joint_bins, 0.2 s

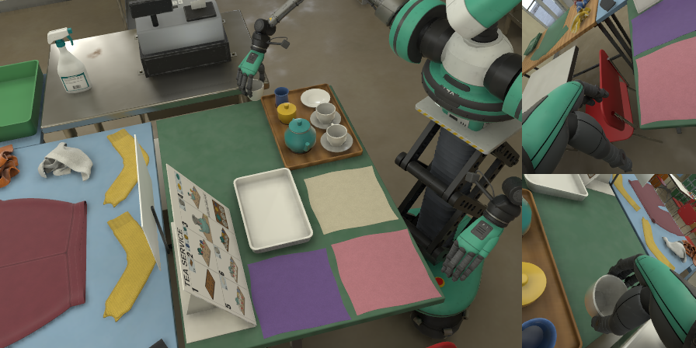R joints -19 117 -39 75 20 41 80, 368 -632 124, 0 0 -100, 95 30 0, 62, tips 15 9 125, 22 85 126, 4 87 126, -13 81 122, -28 82 109. L joints 40 100 -52 134 55 -47 53, 400 331 169, 0 1 -100, -100 0 0, 96, tips 15 12 123, 21 -106 124, 4 -106 125, -13 -107 122, -28 -104 102. Torso joints 302. Base. Camera 1158 661 1282, -35 -58 -73, -81 58 -7

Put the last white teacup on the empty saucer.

157 139 97 152 135 127 115 126 128 128 128 128 128 128 128 128 128 128 128 128 128 128 128 128 128 128 128 128 128 128 255 128 128 128 128 128 128 128 128 128 128 128 128 128 128 128 128 128 128 128
